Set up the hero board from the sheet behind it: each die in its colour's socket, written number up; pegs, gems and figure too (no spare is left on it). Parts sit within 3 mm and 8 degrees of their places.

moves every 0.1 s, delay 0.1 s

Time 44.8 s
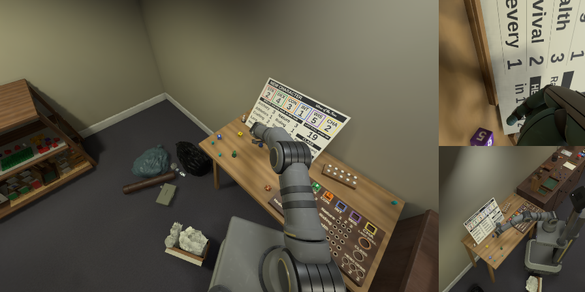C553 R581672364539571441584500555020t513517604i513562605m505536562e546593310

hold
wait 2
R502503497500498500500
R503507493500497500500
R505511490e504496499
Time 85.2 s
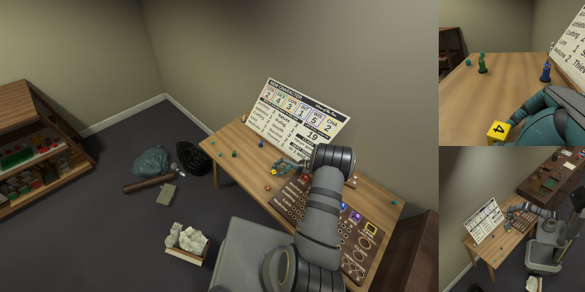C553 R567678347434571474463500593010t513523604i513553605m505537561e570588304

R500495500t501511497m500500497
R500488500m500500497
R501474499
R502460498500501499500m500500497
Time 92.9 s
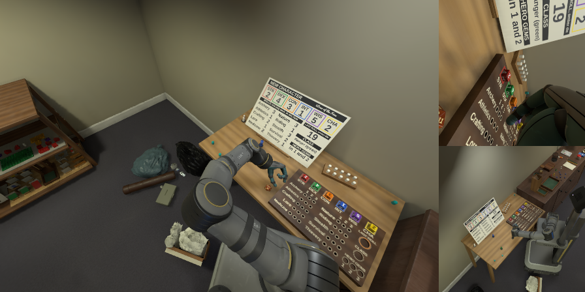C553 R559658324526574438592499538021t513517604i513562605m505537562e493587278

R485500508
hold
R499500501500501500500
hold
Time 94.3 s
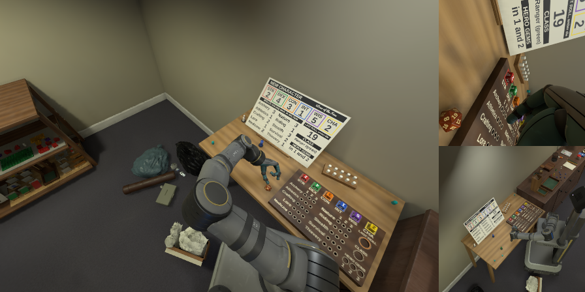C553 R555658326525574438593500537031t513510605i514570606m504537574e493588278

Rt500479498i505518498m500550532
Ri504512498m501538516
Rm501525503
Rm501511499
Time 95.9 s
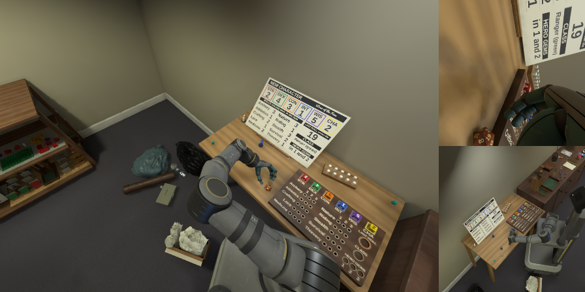C553 R552671332526574438592500539042t513513605i520567605m505567605e494596284

Rt500505500i500497500m500497500
Rt500501500i500499500m500499500
Ri500499500
hold
R501501498
R503504496
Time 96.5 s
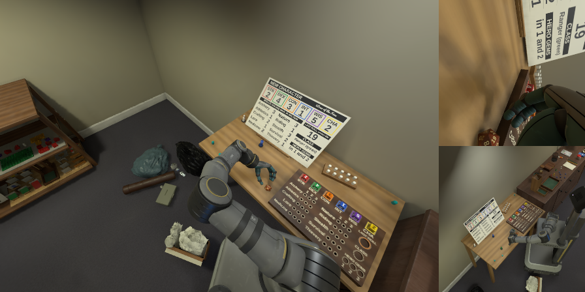C553 R553672332526575439592500539039t513514605i520565605m505565605e494596284

R504508492
R506512489e495507495
R506514488e496508497
R505513489
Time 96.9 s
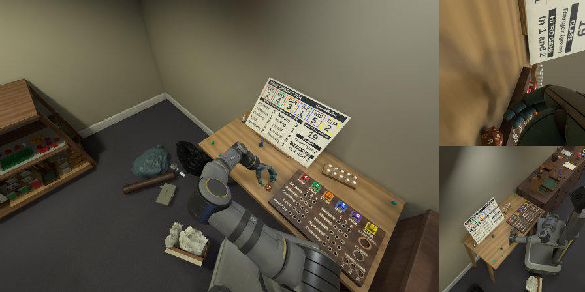C553 R554674329526575439592500539039t513513605i520565605m505565605e493598283

R504510492
R502506495
hold
hold
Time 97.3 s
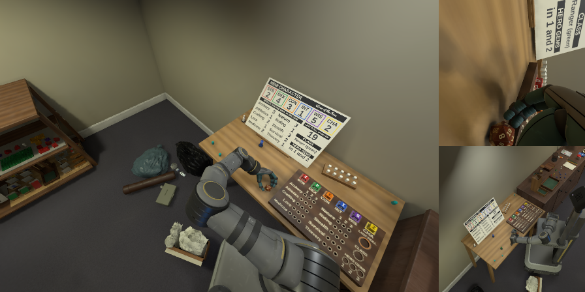C553 R555678327526575439592500539039t513513605i520565605m505565605e492599283

hold
Rt500502500i500498500m500499500
Rt500505500i500495500m500495500
Ri500495500
Rt500505500i500495500m500495500
Rt500504500i500495500m500495500
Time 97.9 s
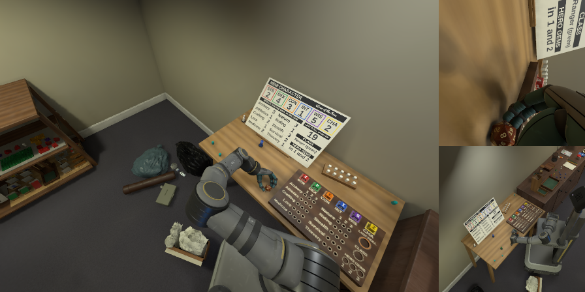C553 R555678327526575439592500539031t513517605i520560605m505561605e492599283

Rt500504500i500495500m500495500
Rt500504500i500495500m500495500
Rt500501500i500499500m501500500
Rt501506498i499498499m500499499
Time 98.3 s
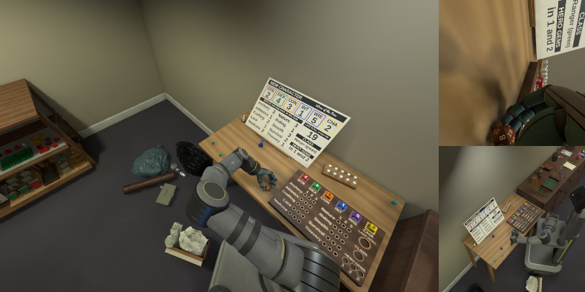C553 R555678327526575439592500539025t512519605i520557606m505557605e492599283

Rt501510498i499496499m500497499
Rt501512497i499494498m500495498
R501494500
R501486500t501511497i499493498m500495498
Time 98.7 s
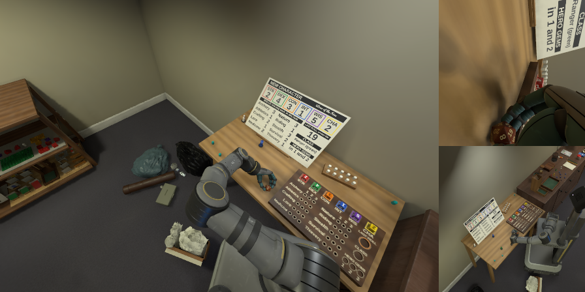C553 R555678327526575439592500539024t513521604i520557605m505557605e492599283

R502473500
R504462499
R519456496503501501500
R538457492506502502500
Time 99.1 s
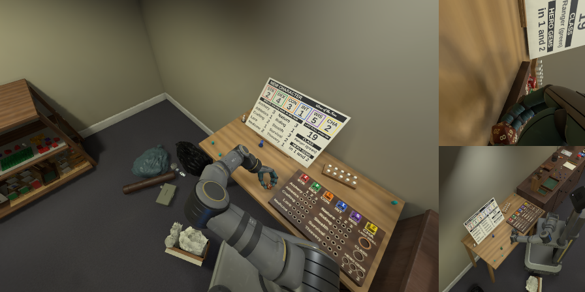C553 R555669327526575439592500539023t513521604i520556605m506557605e492592280

R559468487510503504500
R572482484512503505500e519475511
R579492479513504505500e524478518
R580497476514504505500e531478522
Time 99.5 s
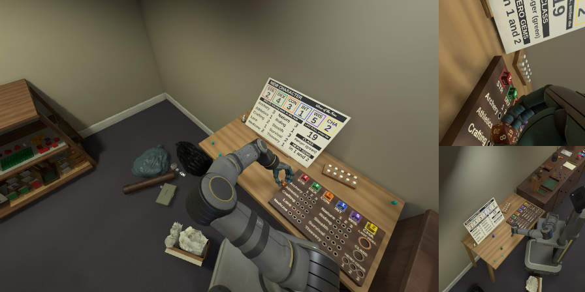C553 R573660323520582446593501536023t513521604i520556605m506557605e498583282

R580498471515504505500
R578499466516504505500
R575499459517504505500
R571499452517504504500
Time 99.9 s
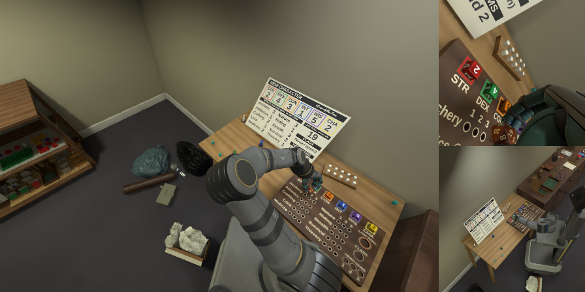C553 R598659314512591460595501532023t513521604i520556605m506557605e513573290

R566499445518504504500
R560500440517504504500
R551500439516504504500
R543500442515504504500
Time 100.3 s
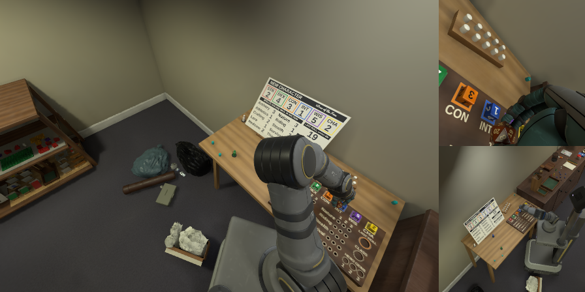C553 R619659297506597478596501527023t513521604i520556605m506557605e540557285

R536500445513504503500
R531502449512504502500e558482447
R528504451511503501500e547491455
R523512459509503501500
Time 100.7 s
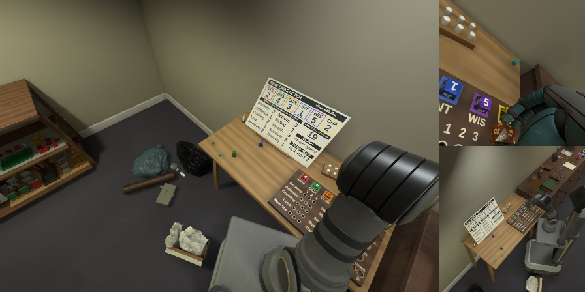C553 R630660280501600492597500524023t513521604i520556605m506557605e561549269

R516522470507502501500
R508528482
R503527492502501501500
R501519497
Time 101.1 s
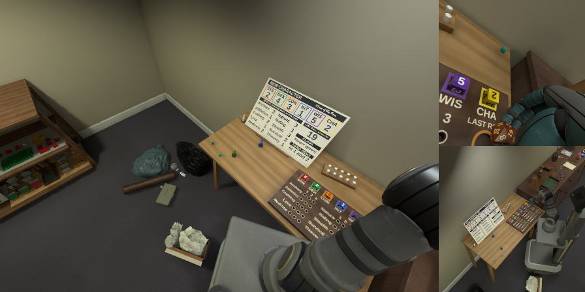C553 R635667271500600499598500522023t513521604i520556605m506557605e572553268

hold
hold
hold
hold
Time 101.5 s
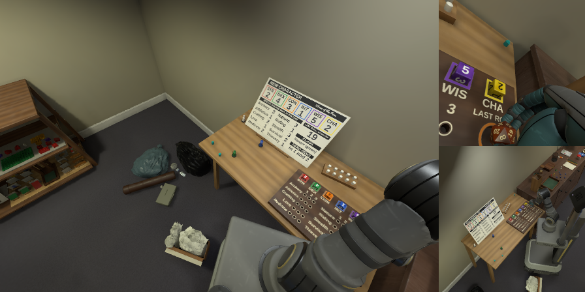C553 R635671271500600500598500521023t513521604i520556605m506557605e574555269

hold
hold
hold
R499500501
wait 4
R501500501498500503500
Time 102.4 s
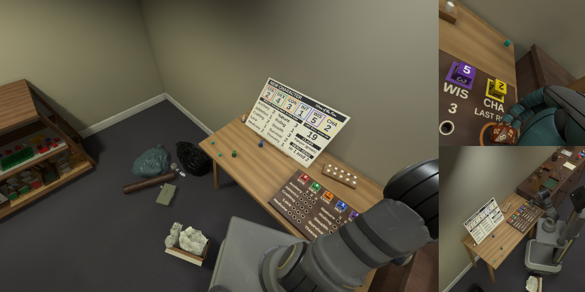C553 R635671271500600500598500521023t513521604i520556605m506557605e574555269

R502501502496500505500
R502501502496500505500
R501502502
R500503501
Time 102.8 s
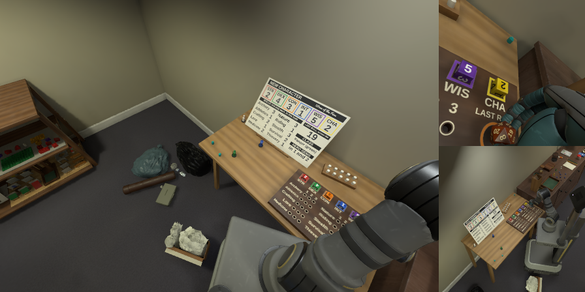C553 R635671271496600496598505521023t513521604i520556605m506557605e574555269

R500504501
R500505500
R500505500
R500504500
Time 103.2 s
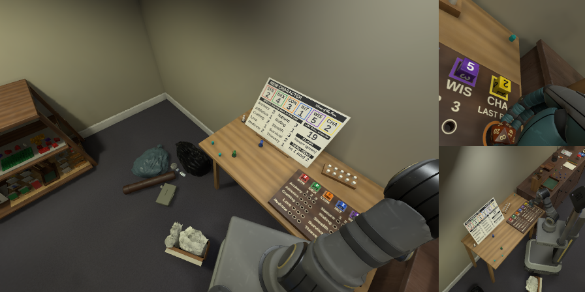C553 R635673271495600496598505521023t513521604i520556605m506557605e575556270

hold
Rt502511498i500494499m499495499
hold
hold
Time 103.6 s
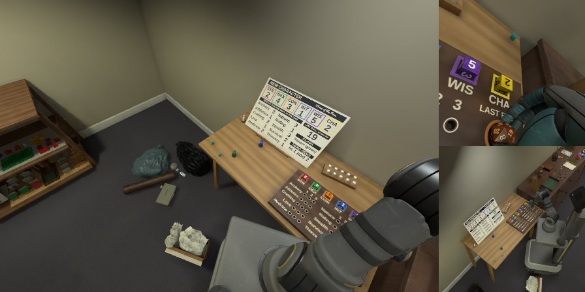C553 R635673271495600496598505521023t513521604i520556605m505556605e576556271

hold
Rt500506499i499497499m500498499
Rt499500500i499500500m500501500
Rt500499500i500501500
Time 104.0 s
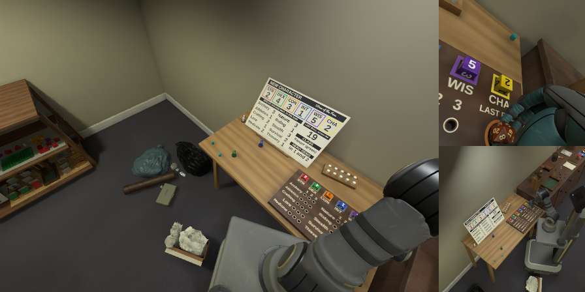C553 R635673271495600496598505521024t513520605i520557605m505556605e576556271

Rt500498500i500502500m500502500
Rt500498500i500502500m500503500
Rt500497500i500503500m500503500
Rt500495500i500507500m500507500
